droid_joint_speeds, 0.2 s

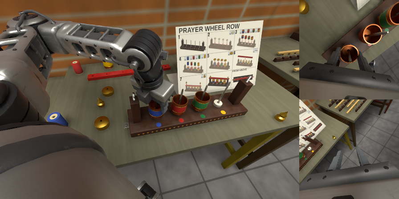R joints 89 93 -62 130 -95 71 32, 413 -339 1017, 70 10 -71, 15 -99 0, 43. L joints 87 65 -86 141 -104 88 75, 337 206 851, 26 -1 -97, -3 -100 0, 52. Torso joints 297. Base. Head 38 47. Camera 103 50 1170, 54 43 -73, 62 -78 0

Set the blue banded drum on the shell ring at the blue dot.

[0.00, -0.01, 0.00, 0.00, 0.00, 0.00, 0.00, 0.60, -0.04, 0.01, -0.03, -0.01, -0.06, -0.03, -0.01, 0.58, 0.000, 0.000, 0.000, 0.00, 0.00, 0.00]
